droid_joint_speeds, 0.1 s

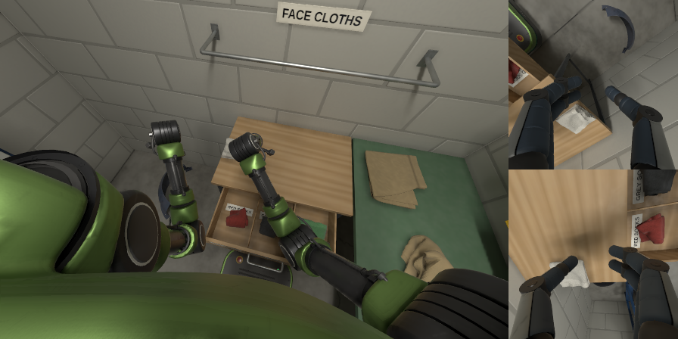R joints -46 21 99 -35 -85 -138, 519 120 975, 13 -2 -99, -99 7 -13, 45, tips 0 -31 145, 12 31 146, -12 30 147. L joints 26 4 125 -18 -82 -161, 471 458 999, 11 13 -98, 64 75 17, 34, tips 0 26 146, 12 -25 147, -12 -25 147. Torso joints 648. Base. Head 14 60. Camera 98 18 1637, 48 12 -87, 24 -97 0

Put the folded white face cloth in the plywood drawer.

[-0.11, 0.37, -0.57, -0.02, 0.27, 0.14, 0.65, 0.000, 0.000, 0.000, 0.000, 0.000, 0.000, 0.000, 0.000, 0.000, 0.00, 0.00, 0.00, 0.00, 0.00, 0.00, 0.73, 0.000, 0.000, 0.000, 0.000, 0.000, 0.000, 0.000, 0.000, 0.000, 0.000, 0.000, 0.000, 0.00, 0.00, 0.00]
